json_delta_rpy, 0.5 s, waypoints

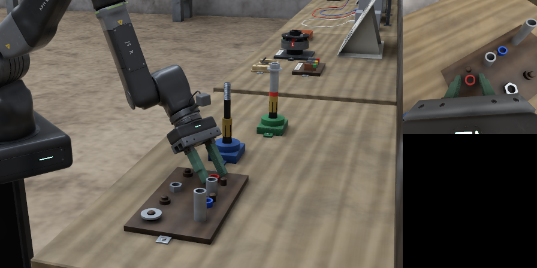R 506 314 29, 61 10 -79, 17 -99 0, 42. Camera 1432 -344 538, -78 53 -34, 56 83 -1

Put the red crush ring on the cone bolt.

{"arm": {"position": {"x": 0.5, "y": -0.3, "z": 0.3}, "rotation": {"roll": 0.2, "pitch": 0.0, "yaw": 0.0}, "grip": 0.00}}
